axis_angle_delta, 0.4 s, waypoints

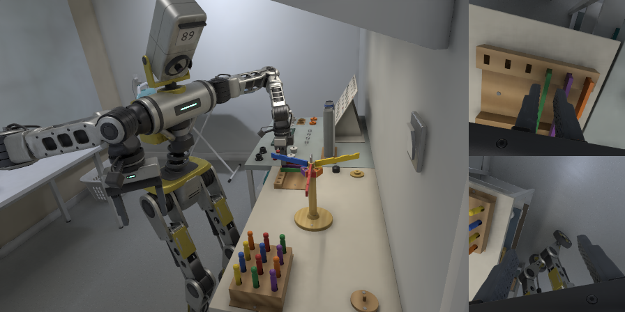R 360 -385 270, 1 -1 -100, -58 -82 0, 74. L 277 315 76, 0 0 -100, -37 93 0, 18. Base. Camera 910 -649 628, -63 66 -40, 76 64 -13

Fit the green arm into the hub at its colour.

left position: 0.0 0.0 -3.5; gripper: 1.5
base: 0.0 0.0 0.0
